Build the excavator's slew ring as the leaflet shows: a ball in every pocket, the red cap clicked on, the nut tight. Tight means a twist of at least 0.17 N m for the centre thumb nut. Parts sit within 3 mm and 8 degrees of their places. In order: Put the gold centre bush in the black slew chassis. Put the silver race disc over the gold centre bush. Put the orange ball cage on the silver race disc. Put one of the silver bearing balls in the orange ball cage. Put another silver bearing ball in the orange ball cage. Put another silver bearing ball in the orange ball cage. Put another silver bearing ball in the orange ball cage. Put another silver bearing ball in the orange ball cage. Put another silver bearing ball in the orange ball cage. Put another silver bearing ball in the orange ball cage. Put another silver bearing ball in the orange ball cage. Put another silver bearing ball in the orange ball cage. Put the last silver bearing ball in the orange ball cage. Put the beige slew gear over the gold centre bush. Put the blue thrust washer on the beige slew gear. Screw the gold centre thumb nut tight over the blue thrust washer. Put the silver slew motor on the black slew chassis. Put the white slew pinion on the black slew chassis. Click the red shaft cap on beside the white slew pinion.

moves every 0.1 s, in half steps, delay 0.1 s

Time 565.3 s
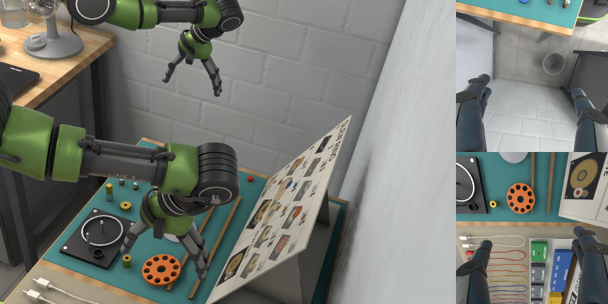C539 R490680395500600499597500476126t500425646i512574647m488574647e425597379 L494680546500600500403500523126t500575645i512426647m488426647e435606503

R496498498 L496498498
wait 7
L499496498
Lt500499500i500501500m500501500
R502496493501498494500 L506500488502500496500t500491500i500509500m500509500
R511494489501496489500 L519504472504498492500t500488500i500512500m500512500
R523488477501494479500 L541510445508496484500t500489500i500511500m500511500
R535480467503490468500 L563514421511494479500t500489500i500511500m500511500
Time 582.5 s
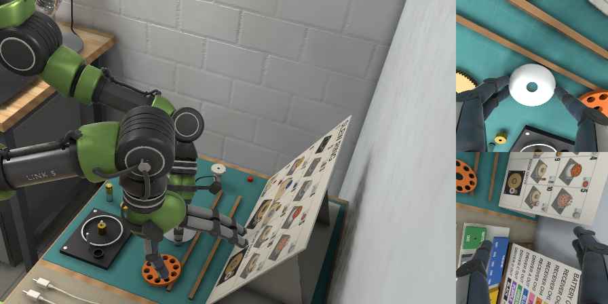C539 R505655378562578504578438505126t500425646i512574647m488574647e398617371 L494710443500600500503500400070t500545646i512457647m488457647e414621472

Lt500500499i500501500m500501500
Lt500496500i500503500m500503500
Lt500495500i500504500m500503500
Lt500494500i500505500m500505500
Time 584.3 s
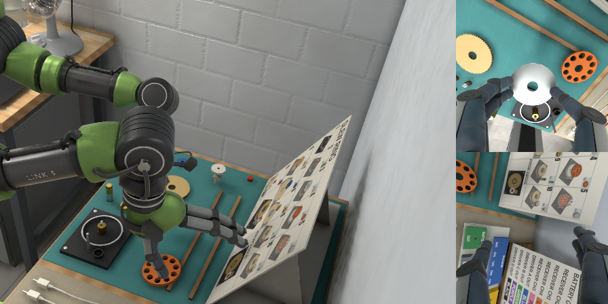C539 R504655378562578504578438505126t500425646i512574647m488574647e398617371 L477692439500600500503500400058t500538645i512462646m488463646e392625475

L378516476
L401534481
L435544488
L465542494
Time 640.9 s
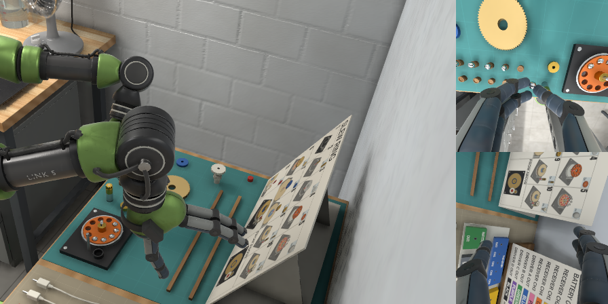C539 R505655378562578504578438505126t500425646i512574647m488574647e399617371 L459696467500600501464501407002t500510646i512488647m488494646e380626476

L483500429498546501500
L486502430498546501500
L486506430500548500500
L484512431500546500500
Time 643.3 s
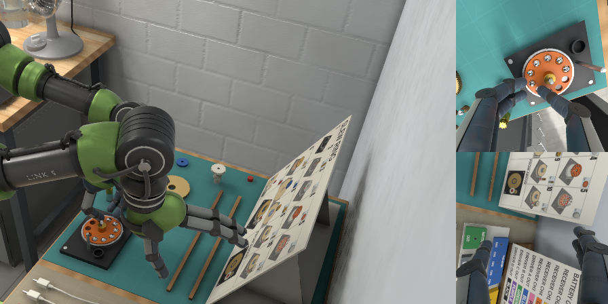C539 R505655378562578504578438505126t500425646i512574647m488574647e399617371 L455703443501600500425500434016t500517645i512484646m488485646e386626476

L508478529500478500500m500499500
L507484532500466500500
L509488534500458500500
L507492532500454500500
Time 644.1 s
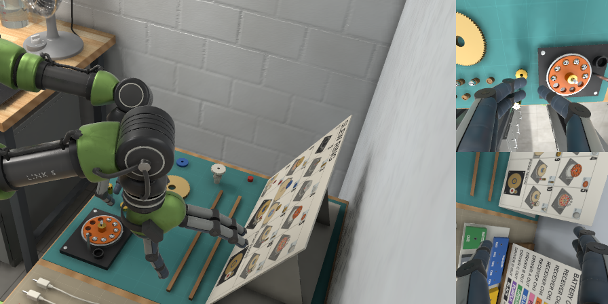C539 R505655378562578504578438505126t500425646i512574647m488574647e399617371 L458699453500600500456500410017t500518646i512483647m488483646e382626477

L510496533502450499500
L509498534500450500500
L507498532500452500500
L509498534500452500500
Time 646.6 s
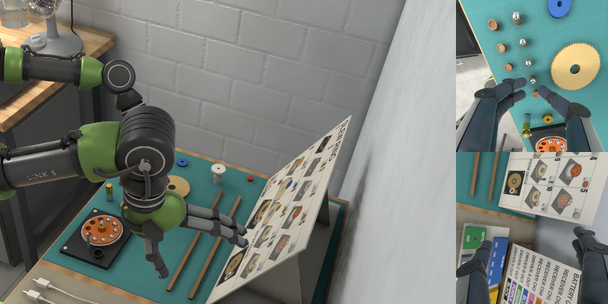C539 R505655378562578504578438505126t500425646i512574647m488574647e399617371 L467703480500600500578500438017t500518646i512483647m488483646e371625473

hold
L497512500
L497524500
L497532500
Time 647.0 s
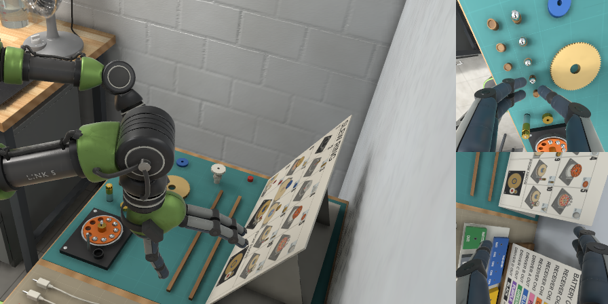C539 R505655378562578504578438505126t500425646i512574647m488574647e399617371 L467704480500600500578500438017t500518646i512483647m488483646e372625474

L499528498500502500500
L499518498
hold
hold
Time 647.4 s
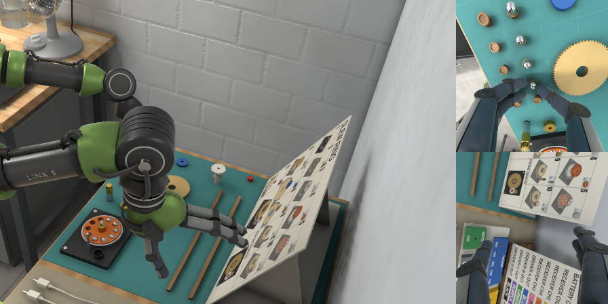C539 R505655378562578504578438505126t500425646i512574647m488574647e399617371 L467709480500600500578500437017t500518646i512483647m488483646e373625474

Lt500495500i500504500m500504500
Li500505500m500505500
Lt500494500
Lt500494500i500505500m500505500
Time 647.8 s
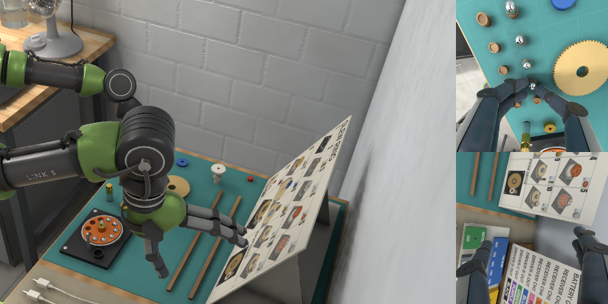C539 R505655378562578504578438505126t500425646i512574647m488574647e399617371 L467709480500600500578500437010t500514646i512486647m488487647e373625474

Lt500494500i500505500m500505500
Lt500500499i500501500m500505500
Li500500499m500505500
Lt500497499i500502499m500501500
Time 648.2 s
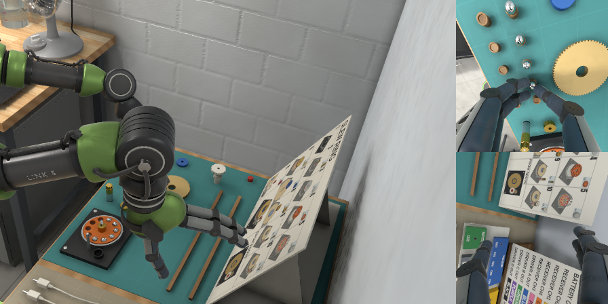C539 R505655378562578504578438505126t500425646i512574647m488574647e399617371 L467709480500600500578500437005t500512646i512488647m488492647e373625474

Lt500494499i500504499m500501499
hold
Li500504499
hold
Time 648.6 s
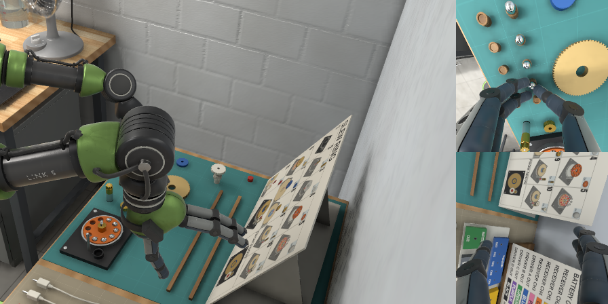C539 R505655378562578504578438505126t500425646i512574647m488574647e399617371 L467709480500600500578500437002t500510646i512488647m488494646e373625474

L498498501
L497488500
L496474498500504500500
L494456492500518500500
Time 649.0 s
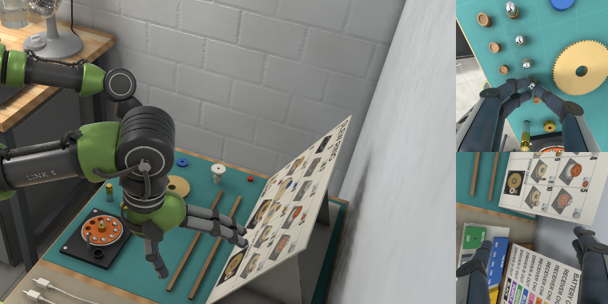C539 R505655378562578504578438505126t500425646i512574647m488574647e399617371 L467708480500600500578500437002t500510646i512487647m488494646e373625474

L489442483500532500500
L483438468500544500500
L477446454500548500500
L470460442500550500500
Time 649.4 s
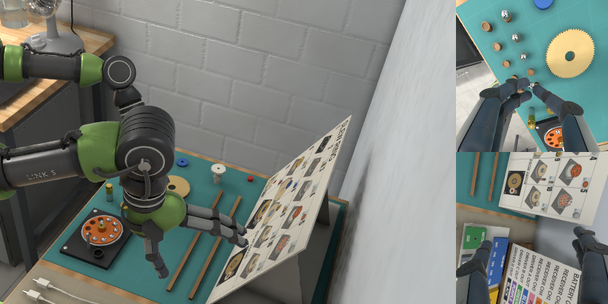C539 R505655378562578504578438505126t500425646i512574647m488574647e399617371 L466699477500600500566500425002t500510646i512487647m488494646e371625474

L467472435498548501500
L466484430498548501500
L466490427498548501500
L465496429498550501500
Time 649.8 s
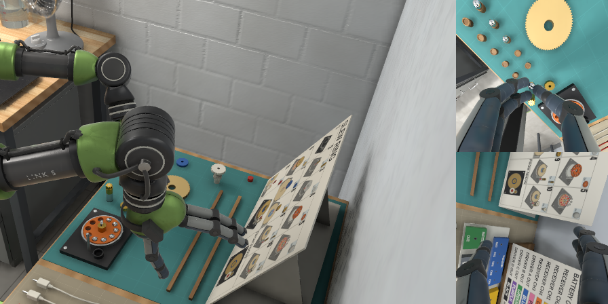C539 R505655378562578504578438505126t500425646i512574647m488574647e399617371 L461695466500600501543500410002t500510646i512487647m488494646e368624475

L465498429500550500500
L465502429500550500500
L465504429500550500500
L463512430498550501500
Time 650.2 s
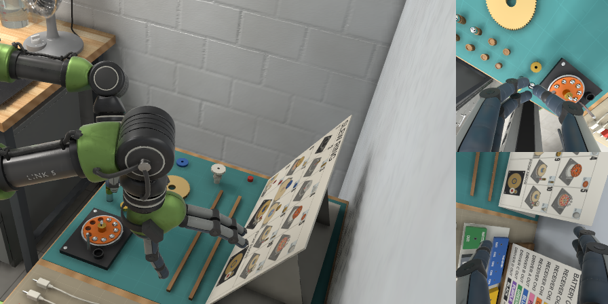C539 R505655378562578504578438505126t500425646i512574647m488574647e399617371 L455695455500600501516501401002t500510646i512487647m488494646e367624477

L466520433498548501500
L470534442498548501500
L477542454497544500500
L485542471497534500500
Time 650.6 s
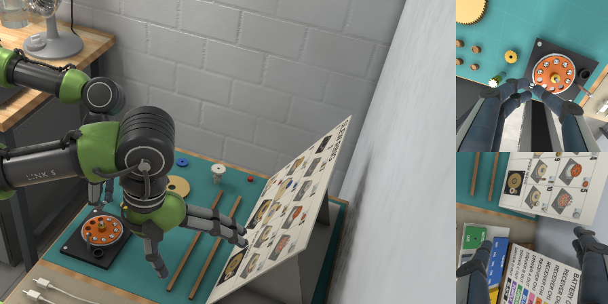C539 R505655378562578504578438505126t500425646i512574647m488574647e399617371 L450699444500600501488501401002t500510646i512487647m488494646e369625479

L491534485
L496520495
L499510498500502500500
hold
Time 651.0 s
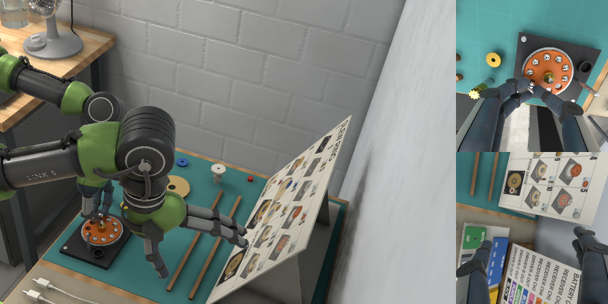C539 R505655378562578504578438505126t500425646i512574647m488574647e399617371 L449704441500600500477500403002t500510646i512487647m488494646e372625479

hold
hold
Lt500499499i500503499
Lt500501500i500501500
Lt500502500i500498500m500498500
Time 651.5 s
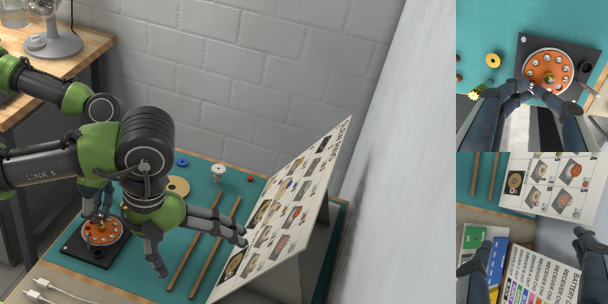C539 R505655378562578504578438505126t500425646i512574647m488574647e399617371 L449704441500600500477500403002t500510646i512487647m488494646e373625479

Lt500502500i500497500m500497500
Lt500504500i500495500m500495500
Lt500504500i500495500m500495500
Lt500504500i500495500
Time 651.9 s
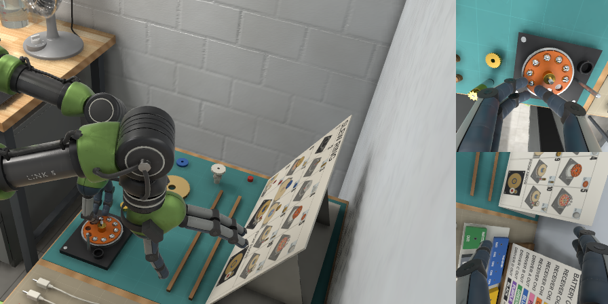C539 R505655378562578504578438505126t500425646i512574647m488574647e399617371 L449704441500600500477500403009t500513646i512484647m488490646e373625479

L497498500t500503500i500499500
L498490501t500506500m500496501
L500478503500496500500m500496501
L504464515500488500500t500502500
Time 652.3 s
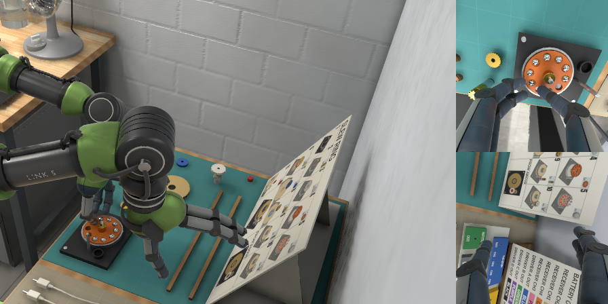C539 R505655378562578504578438505126t500425646i512574647m488574647e399617371 L449704441500600500477500403017t500518646i512482647m488486646e372625479

L512458531500474500500i500501499m500498500
L520460548500462500500t500498500
L525468562500454500500m500499500
L528480569500452500500
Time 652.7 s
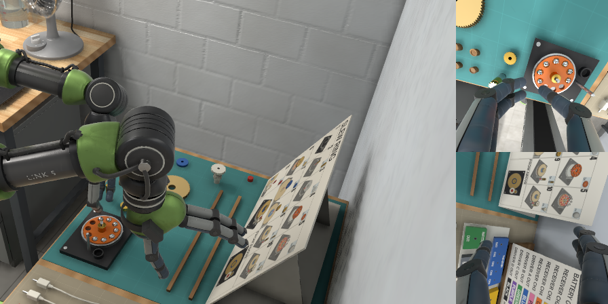C539 R505655378562578504578438505126t500425646i512574647m488574647e399617371 L451698447500600500491500400018t500519646i512483647m488484646e370625479

L531488572500452500500
L531494572502454499500
L531496572502454499500
L531498572502454499500
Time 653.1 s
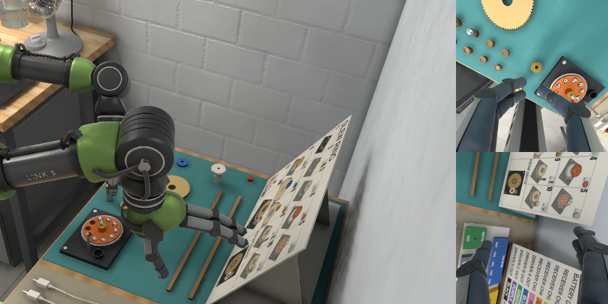C539 R505655378562578504578438505126t500425646i512574647m488574647e399617371 L457696458500600499518500402017t500518646i512483646m488484646e368624477

L531498572502452499500
L531500572502452499500
L531500572500452500500
L529502573500454500500
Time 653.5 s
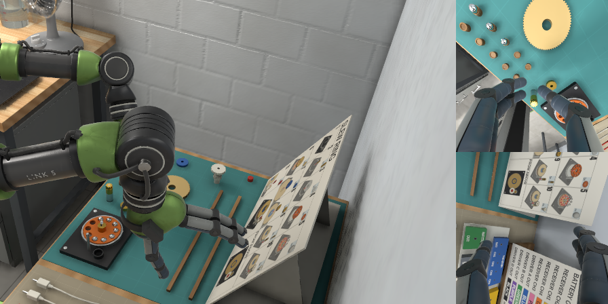C539 R505655378562578504578438505126t500425646i512574647m488574647e399617371 L462696470500600500543500410017t500518646i512483646m488484646e370625474

L529506573500454500500
L530514571503454500500
L529522566503452500500
L522532554503458500500
